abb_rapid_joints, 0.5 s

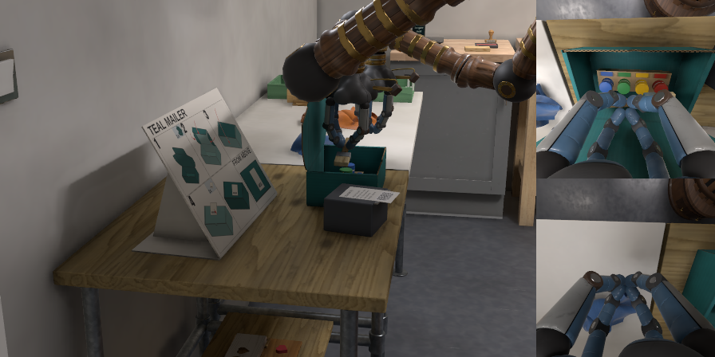R joints 42 32 -40 87 22 -111 -69, 699 -405 95, 0 0 -100, 33 94 0, 6, tips 0 -14 178, 12 -1 178, 1 12 178, -11 -2 178. L joints 13 54 -82 94 48 -95 54, 615 -119 126, 10 -4 -99, -93 36 -11, 12, tips 0 17 176, 15 3 176, -2 -15 176, -14 -3 176. Torso joints 452. Base. Camera -351 1472 600, 58 -76 -29, -80 -60 -2
T_ROB_R: MoveAbsJ [42.2,32.3,-40.1,86.8,21.8,-111.0,-69.2], vmax, fine, tool0;
T_ROB_R: g_MoveTo 5.7;
T_ROB_R: Set_thumb [0.0,-13.7,177.9];
T_ROB_R: Set_index [11.8,-0.6,177.9];
T_ROB_R: Set_middle [0.7,11.6,178.0];
T_ROB_R: Set_ring [-11.3,-1.6,178.1];
T_ROB_L: MoveAbsJ [12.8,53.6,-81.5,93.8,48.4,-95.4,53.6], vmax, fine, tool0;
T_ROB_L: g_MoveTo 12.4;
T_ROB_L: Set_thumb [0.0,16.6,176.1];
T_ROB_L: Set_index [15.1,3.5,176.5];
T_ROB_L: Set_middle [-2.3,-15.5,175.8];
T_ROB_L: Set_ring [-14.3,-2.6,176.5];
Set_torso [452.0];
Set_base [0.0,0.0,0.0];

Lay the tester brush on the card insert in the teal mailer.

T_ROB_R: MoveAbsJ [42.1,32.2,-40.1,87.0,21.8,-111.1,-69.1], vmax, fine, tool0;
T_ROB_R: g_MoveTo 0.0;
T_ROB_R: Set_thumb [0.0,-11.9,176.9];
T_ROB_R: Set_index [8.9,-0.7,176.6];
T_ROB_R: Set_middle [2.4,8.7,175.9];
T_ROB_R: Set_ring [-8.8,-2.0,176.6];
T_ROB_L: MoveAbsJ [6.6,55.6,-80.9,85.2,50.9,-98.7,51.6], vmax, fine, tool0;
T_ROB_L: g_MoveTo 0.0;
T_ROB_L: Set_thumb [0.0,12.0,173.4];
T_ROB_L: Set_index [6.1,-0.1,171.4];
T_ROB_L: Set_middle [0.0,-7.4,171.2];
T_ROB_L: Set_ring [-5.1,0.0,171.4];
Set_base [0.1,0.0,0.0];
